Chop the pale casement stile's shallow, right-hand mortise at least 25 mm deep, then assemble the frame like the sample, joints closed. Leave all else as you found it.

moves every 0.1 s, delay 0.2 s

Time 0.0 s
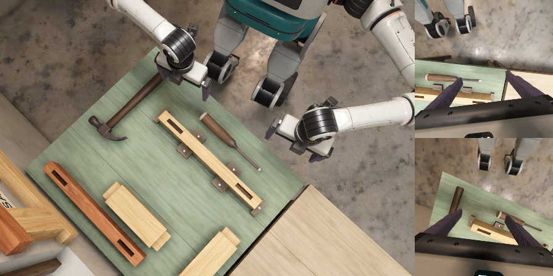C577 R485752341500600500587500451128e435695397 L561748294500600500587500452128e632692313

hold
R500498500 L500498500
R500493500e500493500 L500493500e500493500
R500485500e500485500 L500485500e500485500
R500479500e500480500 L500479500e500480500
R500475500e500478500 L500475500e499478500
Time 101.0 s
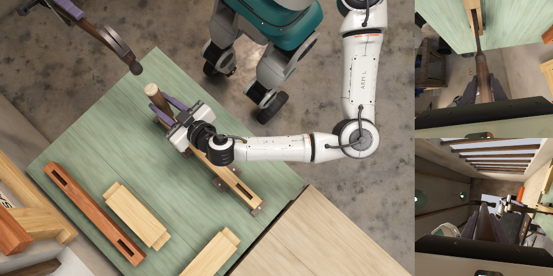C577 R426698363567464436526593475034e428702461 L466734325437548561431501428034e583692289

R501497499497500497500
R502478502491500490500
R504445509479500479500
R504449510480500480500
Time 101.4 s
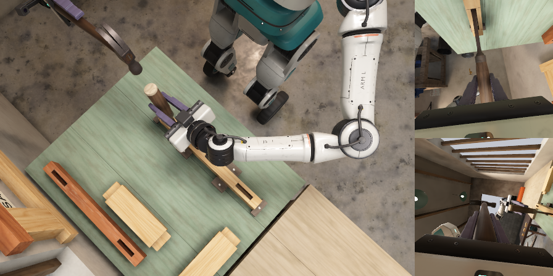C577 R426697363567461436528592473034e428702461 L466734325437548561431500428034e583692289

R504492501493499493500 L501503499
R509559484511500511500
R516626470527501527500 L500504499
R514614476524501524500
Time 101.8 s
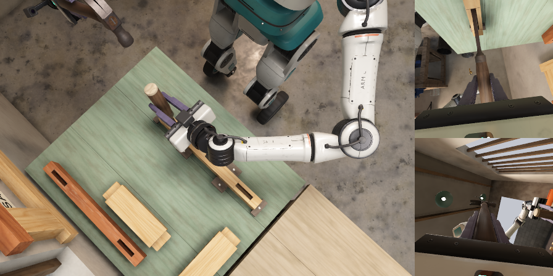C577 R428687365559442444542581460034e431707462 L466734325437548561431500428034e583692289

R504527495504500504500
R501482503501500497500 L501504499
R497456507498500496500
R492430513489500489500e494483522
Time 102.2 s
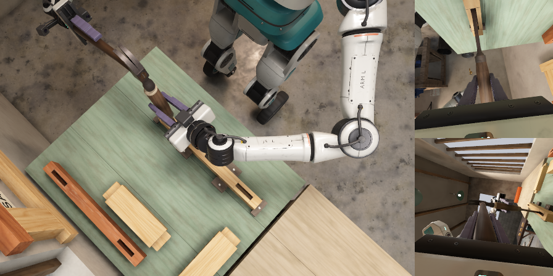C577 R431714359567462436528592474034e432711455 L466734325437548561431501428034e583692289

R487407520481500481500e497487519
R489426517483499484500e501494512
R498482505495499495500e502501502
R508558485511500512500e501505489
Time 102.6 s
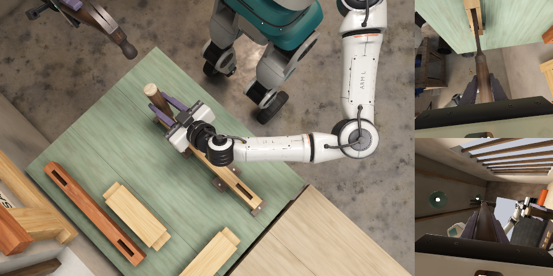C577 R427682366556438446544578457034e431706462 L466734325437548561431500428034e583692289

R516627470526500527500e500507476
R514614475524500524500e501507478
R504527495504500504500e503504495
R497478505501500498500e498490517
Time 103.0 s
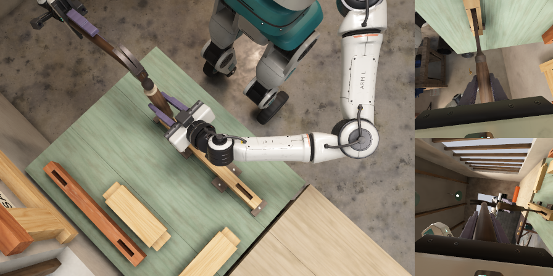C577 R431715359569468435522595477036e430707457 L466734325437548561431500428035e583692289

R486444512500500497500e491477526 L501505499
R482440515497500497500e493478522
R490467509e497488510
Re500498503
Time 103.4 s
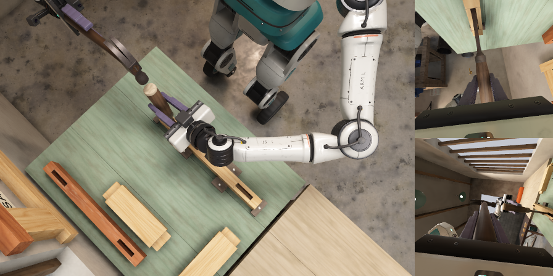C577 R427700363566461436528592473034e429704460 L466734325437548561431500428034e583692289

Re501501499 L501504498
Re502504500
Re502505499 L502504499
Re502504500
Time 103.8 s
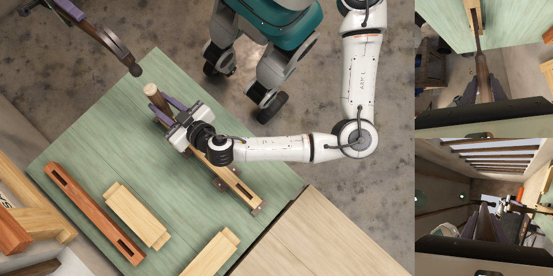C577 R426699363567463436527593474034e428702461 L466734325437548561431501428034e583692289

Re502504500
R501491501495500495500e504505501
R503460507485500485500e507509506
R505436512477499477500e510514507
R505465507485499485500e507512501 L502503499
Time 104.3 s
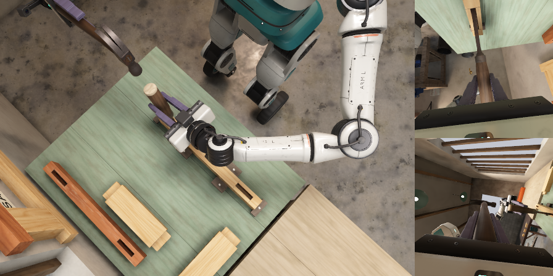C577 R426696364565458437531591471034e429704462 L466734325437548561431500428034e583692289

R506522494502499502500e502505494
R511594476520500521500e500504483
R516633469528501529500e500506474 L501504499
R510577484515500515500e503506486
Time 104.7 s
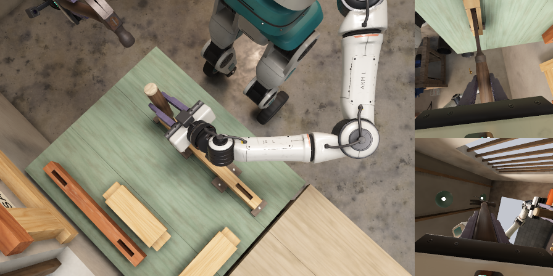C577 R429688365559442444542582460034e431706462 L466734325436548561431500428034e583692289

R502499500501500499500e502501505
R499466505498500495500e499491520
R495447509493500491500e498489520
R489417517484500484500e500491520
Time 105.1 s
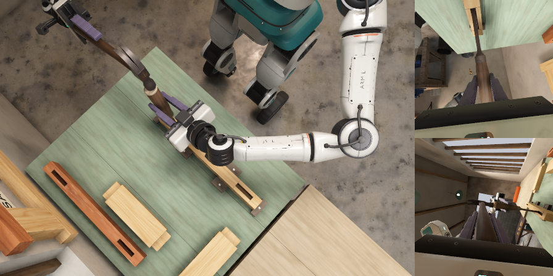C577 R432715359567463436526593474034e431710454 L466734325436548561431500428034e583692289

R488410521481499480500e502496517
R494453512489499489500e502500507
R503518496502499503500e502503496
R512595476519500520500e500506482
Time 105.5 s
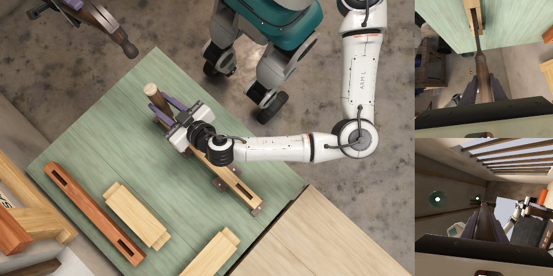C577 R428682366556437446545578457034e431706463 L466734325436548561431500428034e583692289

R516634469528500529500e501508473
R510577484515500515500e502506485
R501498500501500499500e502497506
R491457509500500497500e495483524
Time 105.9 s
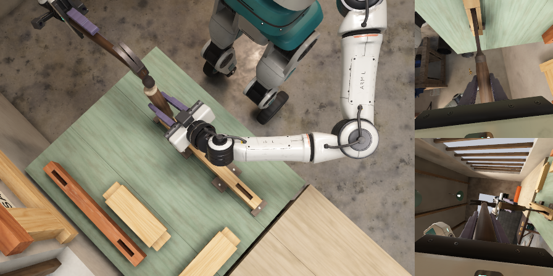C577 R431715359569468435522595477036e430708456 L466734325436548561431500428035e583692289

R482439515498500497500e492475526
R485451512e495483516 L502504499
R495482504498500498500e499494505
R500497500e501501501
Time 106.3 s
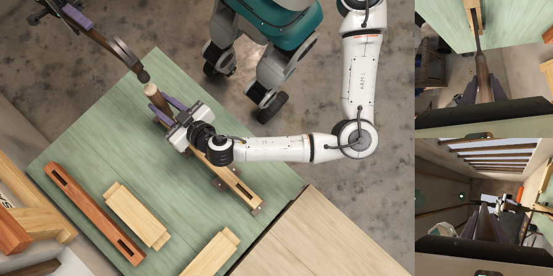C577 R427700363567461436528592473034e429703461 L466734325436548561431500428034e583692289

R499496500e503503500
Re503504498
hold
R501491500495500496500
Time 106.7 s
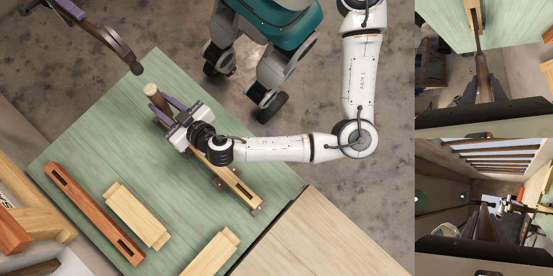C577 R426698363567463436527593474034e428702461 L466734325437548561431500428034e583692289

R501460505485500485500
R501436509477499476500
R502466505485499485500
R506522494502499503500
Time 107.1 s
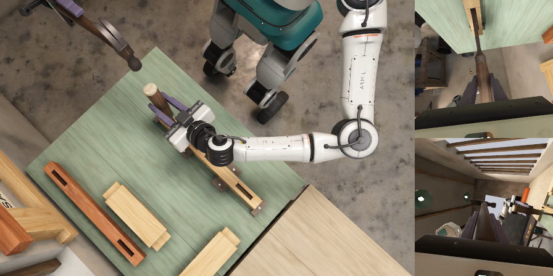C577 R426687365560446442539584462034e430706462 L466734325437548561431500428034e583692289

R513594477521501521500
R517633470528501529500
R510577484516500515500
R501501500504501501500
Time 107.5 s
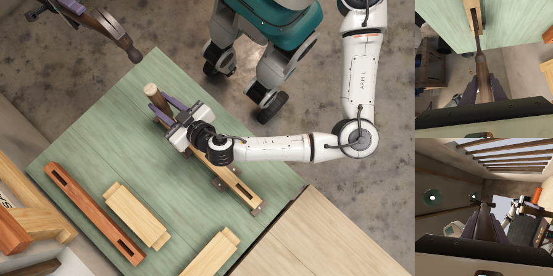C577 R429701361565456438531590469034e430707458 L466734325436548561431500428034e583692289

R498466506500501497500 L501505499
R495448509495500493500
R489417516485500485500
R487409520481500480500e499494515 L502504499
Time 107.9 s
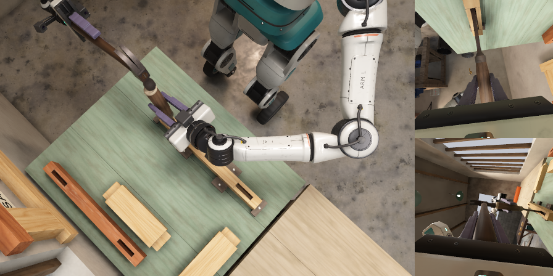C577 R431712359567463435527593475034e432710456 L466734325437548561431500428034e583692289

R493452511488499489500e500497505
R503517496502499503500e500502494
R513595477520500520500e499506482
R517634470528501529500e500508474
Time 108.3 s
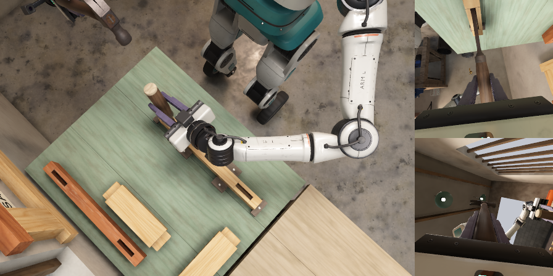C577 R427684365559442444542581460034e430706461 L466734325436548561431500428034e583692289

R511577484515500515500e501506484
R502501501502500499500
R491458509500500497500
R482440514499500498500
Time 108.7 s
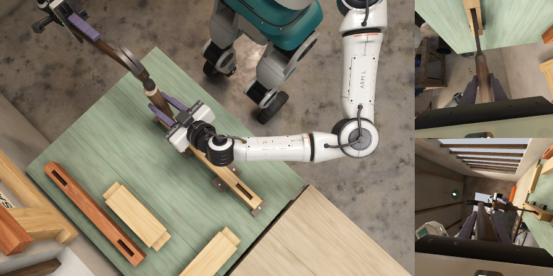C577 R431717358569468435522595477041e431709453 L466734325436548561431500428034e583692289

R485450512497500498500
R496483505
R500497500
R499496500496500497500
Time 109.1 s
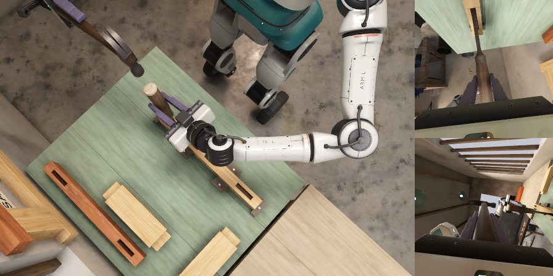C577 R426699363568465436526594476034e428703461 L466734325436548561431500428034e583692289

R500496500496500496500
R501497499496500496500
hold
R500498500497500497500
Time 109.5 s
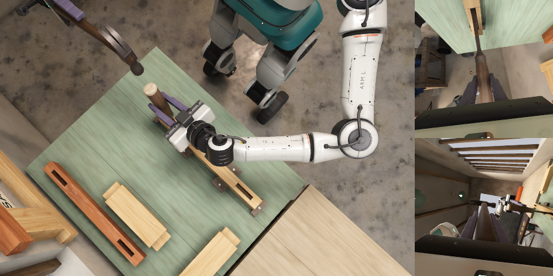C577 R426698363568464436526593475034e429703460 L466734325436548561431500428034e583692289

R500492501496500495500
R501462506485500484500
R502438510477500475500
R503466506
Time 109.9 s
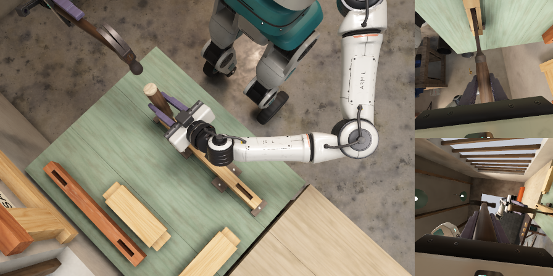C577 R426697363567462436528592474034e429704460 L466734325436548561431500428034e583692289

R505521494502500502500
R513594477520500521500e496498485
R518633470528501530500e496500476
R510576484516500516500e501502486
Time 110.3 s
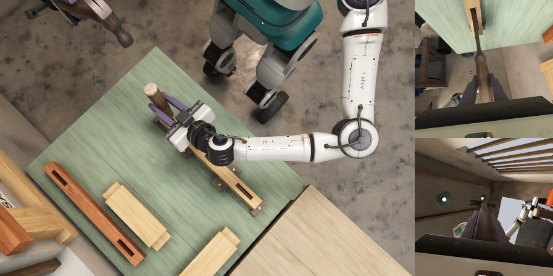C577 R427688365559442444542581460034e432708460 L466734325436548561431500428034e583692289

R501498500500500498500e503500503
R498466507497500494500e500494518 L500500500
R494446511492500491500e498491520 L500501500
R488417517483500484500e500492519 L500502500
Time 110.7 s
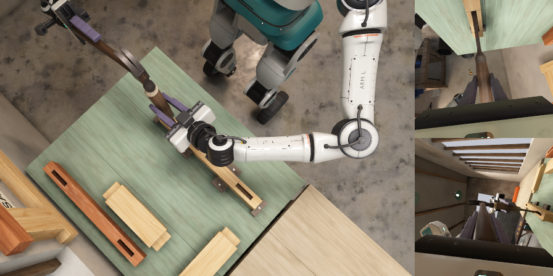C577 R431716359567464436526593475034e431710453 L466735324437549560431500428034e583692289

R487409520480500480500e501495516
R493452512489499488500e502499508 L501503500
R503518497503499503500e501503496
R513595477520500520500e501506483
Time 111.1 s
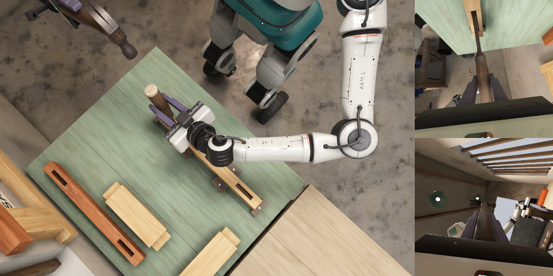C577 R426682366556437446545578456034e431706462 L466735324437548561431501428034e583692289

R517634469528501529500e501507474
R511577484515500515500e502505485
R500496501499500498500e501499503
R490456510499500496500e495484523 L500504500
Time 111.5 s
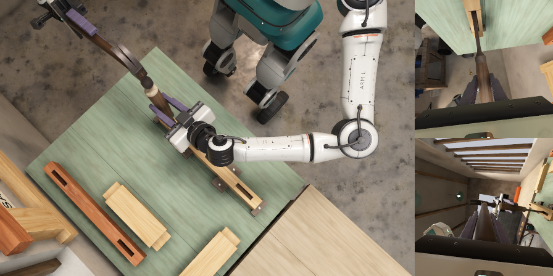C577 R431716358569469434522595478036e430708455 L466735324437548560431501427035e583692289

R482436515498500497500e491477526
R485449513496500497500e495484516
R495481505e500496505
Re501501500
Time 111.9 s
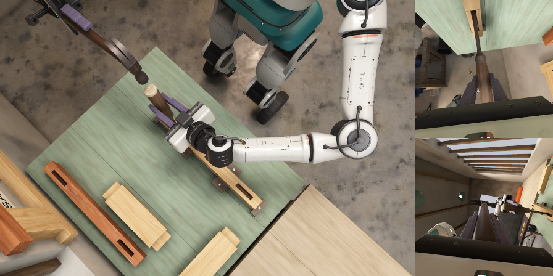C577 R427703362567463435527593474034e429704459 L466735324437548561431501428034e583692289

hold
hold
R502483498498500498500 L502499500
R506471494499500499500 L502494499500500501500
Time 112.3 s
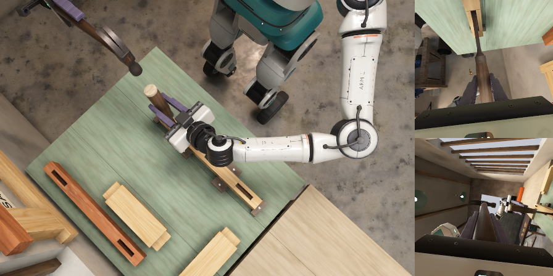C577 R425699363567463435527593474034e428702461 L466735325437548561431501428034e583693289

R515468487501499503500 L505489497502500503500
R523474481504499505500 L508487496504500506500
R526475477506500506500 L511489492507500509500
R526476477506499506500 L513491489509500510500
